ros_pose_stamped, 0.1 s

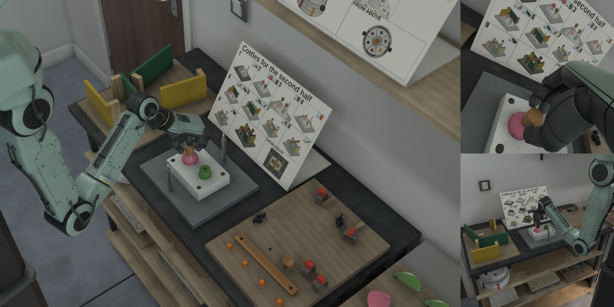R 549 -4 120, 2 -1 -100, 90 -44 2, 33, tips 19 29 148, 31 81 150, 8 81 150, -13 51 68. Camera -315 -942 1434, 51 46 -73, 67 -75 0
pose: {position: {x: 0.5486, y: -0.0042, z: 0.1195}, orientation: {x: 0.848, y: 0.530, z: 0.006, w: 0.011}}
gripper: {position: 0.0331}
thumb: {thumb_x: 0.0190, thumb_y: 0.0291, thumb_z: 0.1485}
index: {index_x: 0.0311, index_y: 0.0813, index_z: 0.1499}
middle: {middle_x: 0.0083, middle_y: 0.0814, middle_z: 0.1497}
ring: {ring_x: -0.0133, ring_y: 0.0515, ring_z: 0.0683}

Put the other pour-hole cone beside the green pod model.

pose: {position: {x: 0.5478, y: -0.0063, z: 0.1254}, orientation: {x: 0.847, y: 0.532, z: 0.006, w: 0.011}}
gripper: {position: 0.0346}
thumb: {thumb_x: 0.0192, thumb_y: 0.0293, thumb_z: 0.1485}
index: {index_x: 0.0310, index_y: 0.0824, index_z: 0.1499}
middle: {middle_x: 0.0083, middle_y: 0.0833, middle_z: 0.1497}
ring: {ring_x: -0.0133, ring_y: 0.0504, ring_z: 0.0746}
